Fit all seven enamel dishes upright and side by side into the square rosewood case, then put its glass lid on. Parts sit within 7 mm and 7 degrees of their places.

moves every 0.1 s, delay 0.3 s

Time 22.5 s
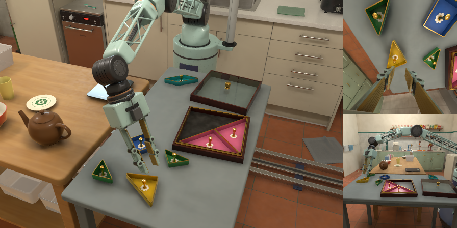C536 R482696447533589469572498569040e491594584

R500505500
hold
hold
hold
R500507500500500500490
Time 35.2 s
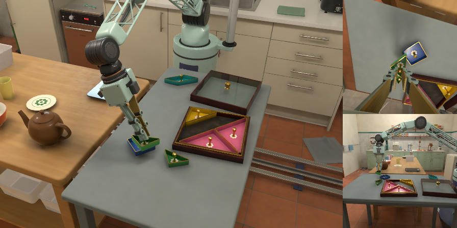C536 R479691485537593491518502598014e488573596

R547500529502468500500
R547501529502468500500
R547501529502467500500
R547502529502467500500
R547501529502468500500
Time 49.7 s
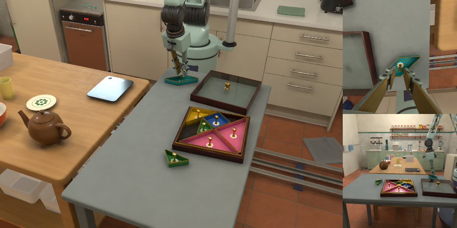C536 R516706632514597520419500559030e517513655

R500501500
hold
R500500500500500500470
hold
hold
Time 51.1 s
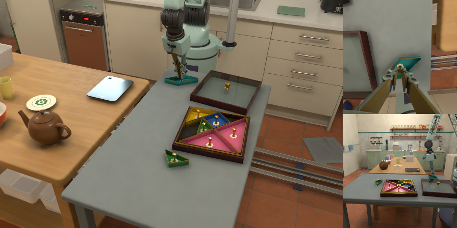C536 R516709632514597519419500559014e515515651

R500490500
R500478498500499500500
R501465491500497500500
R502460479500495500500
R502467463501492500500
R503480449501489499500
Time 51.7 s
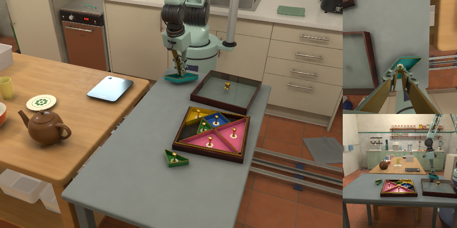C536 R516702631514597519419500558014e517512656

R504492440501487499500
R504498438499486499500
R504501436498485499500
R504502437498485499500
R504502437497486500500
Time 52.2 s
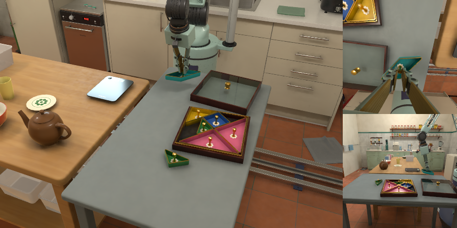C536 R517689607509597524409499541014e524511657

R504501437497486500500
R504501436497486500500
R504502436498486500500
R504501437498485500500
R504501436497485500500
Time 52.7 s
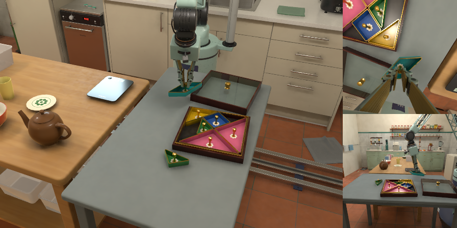C536 R520689573503597525401500515014e527522636

R504502437497486500500
R504502437498486500500
R504504441498486500500
R504508448497488500500
R503514462497491500500
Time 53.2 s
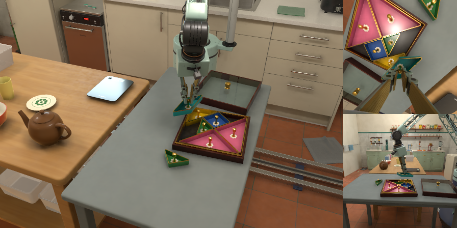C536 R522689539497597526401500488014e531538616

R501517477497494500500
R500515489
R500510497
R500505500
R500502500
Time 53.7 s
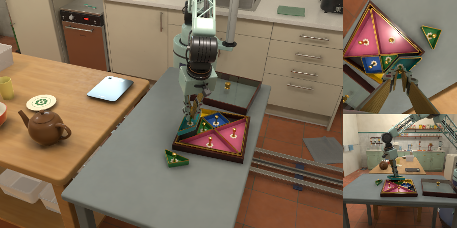C536 R523695518493597524404500471014e533554601

hold
hold
hold
R500505500
R500511499
R500516499
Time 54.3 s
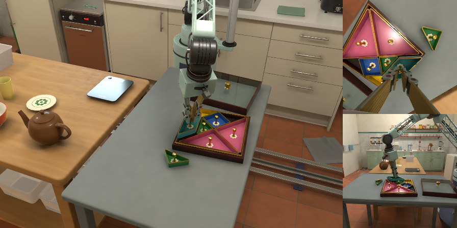C536 R523697518493597522404500471014e533554600

R500516500
R500512500
R500508500
R500504500
R500503500500500500513
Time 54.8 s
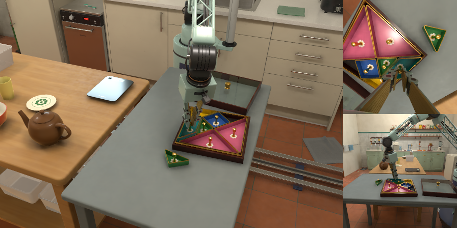C536 R523703518493597523404500471014e533557598

hold
hold
hold
hold
hold
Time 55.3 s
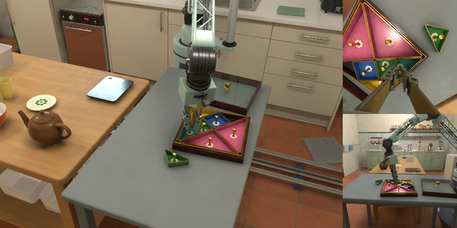C536 R523706518493597523404500471022e533558597

R500491500500500500513
R499482499
R497478493499502500500
R493483483498505499500
R486489469495509498500
R481494456492513498500
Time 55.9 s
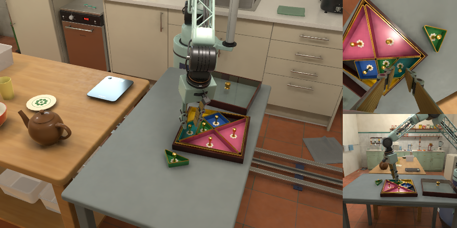C536 R523702518493597522404500471040e533557598

R479499448491515499500
R478501446490515499500
R479503450490514499500
R481504457491512500500
R487508468492509501500
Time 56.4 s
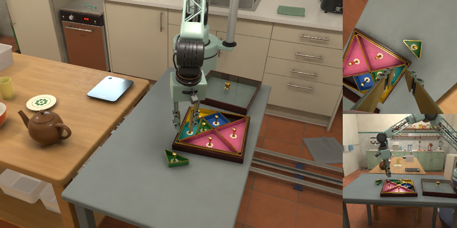C536 R515696499498599514401500490040e527563594

R492510479494506501500
R496508489495503501500
R499508496
R501504500
hold
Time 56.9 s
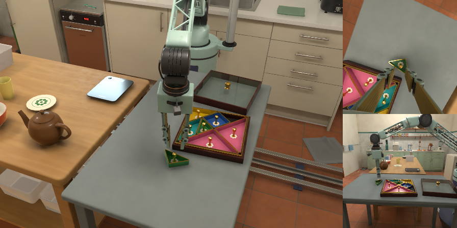C536 R507699479501600503400500510040e521575587

hold
hold
R500501500
hold
R500502500500500500490
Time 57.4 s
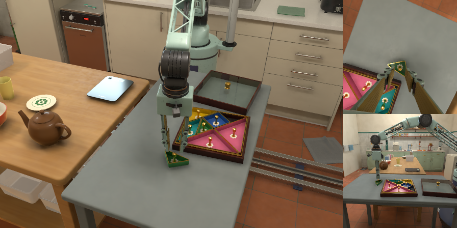C536 R507701478500600500401500510040e521574587

R500507500
R500513500
R500517500
R500517500
R500512499
R500507499
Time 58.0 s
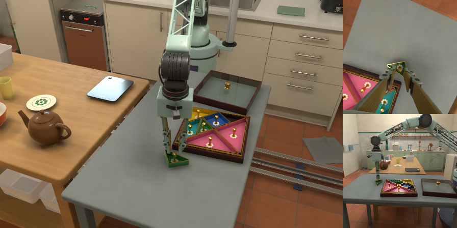C536 R507704478500600500401500510030e521575586

R500503500
hold
hold
R500500500500500500470
R500500500
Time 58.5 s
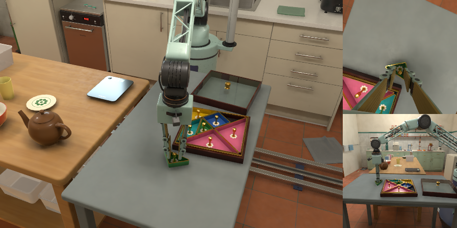C536 R507710478500600500401500510030e521578585

hold
hold
hold
hold
hold
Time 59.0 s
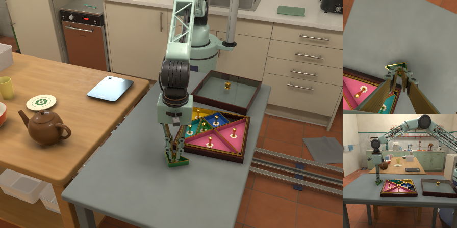C536 R506710478500600500401500510014e521578585

hold
R501489500
R502477502
R508463508500499500500
R516458515500498500500
R529466528501497500500
R538480537502496500500
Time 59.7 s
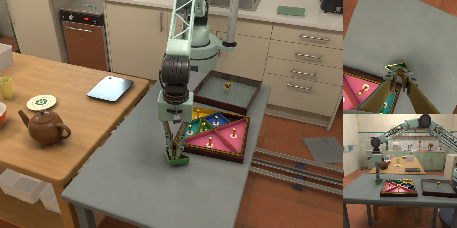C536 R507705478500600500401500510014e521575586

R543492542502495500500
R546497544502494500500
R547500545502494499500
R546500544502494499500
R546499544502494499500
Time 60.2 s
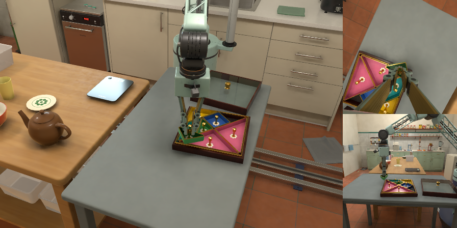C536 R523691494499600498400499504014e531554601

R546500544503494499500
R546500545503495499500
R546501544503495499500
R543502542502494499500
R538506537502495499500
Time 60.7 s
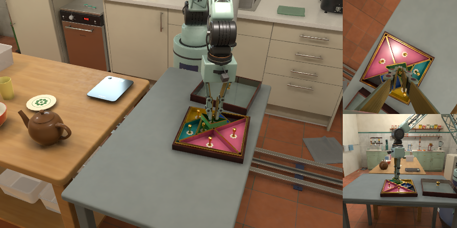C536 R549691518499600498400499492014e544538616

R528511527502497499500
R518516516502498499500
R508515507
R502510502
R499505500
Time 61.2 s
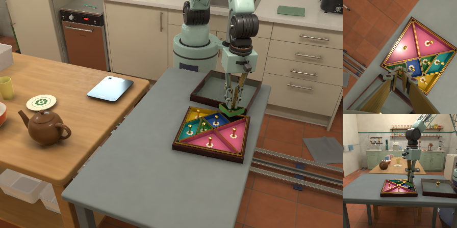C536 R570693539498600498401498484014e556530627

R500503500
R500501500
hold
hold
R500506500
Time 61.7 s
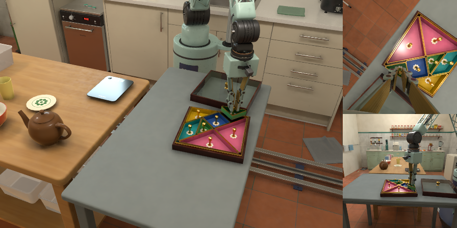C536 R572698541500600500401500483014e557532625

R500511500
R500515499
R500515500
R500513500
R500508500
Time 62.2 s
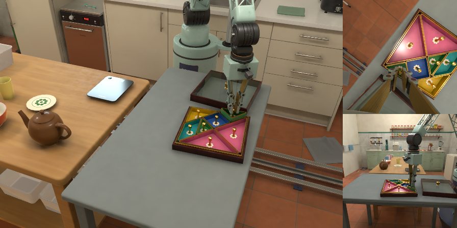C536 R572702541500600500401500483014e557533623

R500504500
R500503500500500500513
hold
hold
hold
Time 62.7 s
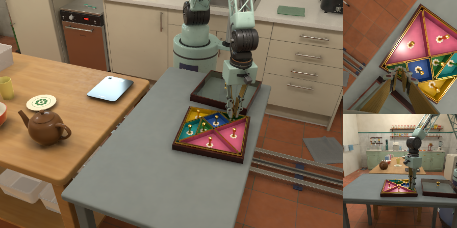C536 R572707541500600500401500483014e558536620

hold
hold
R500490501500500500513
R500479503
R500472515
R501474528
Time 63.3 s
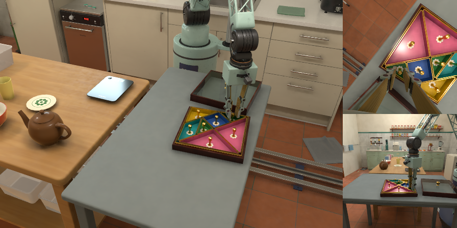C536 R572707541500600500401500483027e558536620

R502480544
R503490555501501500529
R503497560
R503499561
R503500561
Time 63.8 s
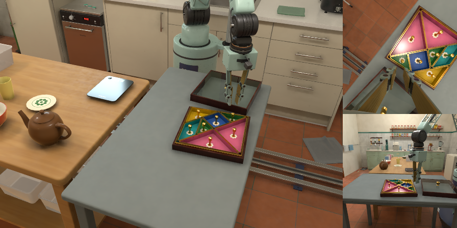C536 R572695552500600499401500483030e557525633

R503500557
R501500535
R500500512
hold
R500501499
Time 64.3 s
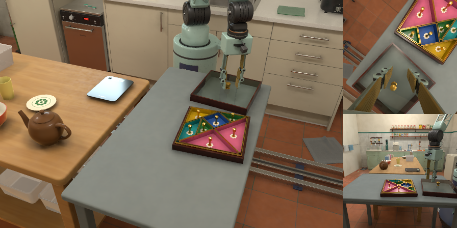C536 R574694585500600498401499484056e557513653

hold
hold
R501499507504501500500
R501499516509501501500
R502498525515500502500
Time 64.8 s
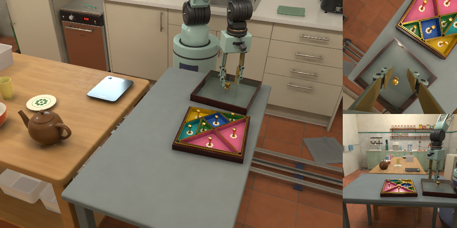C536 R574694588500600500401500484056e557513654

R502499530518500502500
R502500525516500502500
R501503518512500502500
R501505509
R500506503503500500500
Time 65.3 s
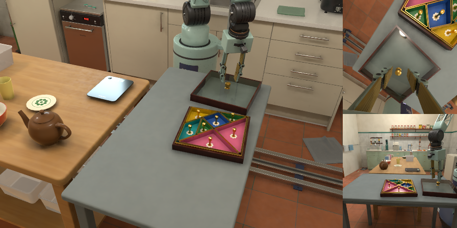C536 R575693598497598519401500485056e559515650

hold
R500502499
hold
R500501500
hold
